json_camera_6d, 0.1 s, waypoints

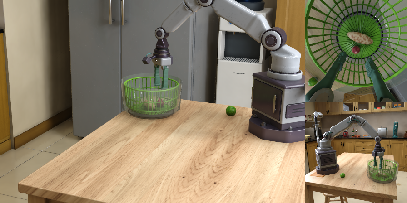R 34 -72 2127, -2 95 30, -43 -28 86, 52. Camera 1433, 1 -95 -30
{"arm": {"position": [0.034, -0.072, 2.127], "rotation": [-0.901, 0.111, -0.419, -0.433, -0.280, 0.857], "gripper": 0.052}}

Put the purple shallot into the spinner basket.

{"arm": {"position": [0.035, -0.119, 2.112], "rotation": [-0.901, 0.114, -0.418, -0.433, -0.277, 0.858], "gripper": 0.056}}
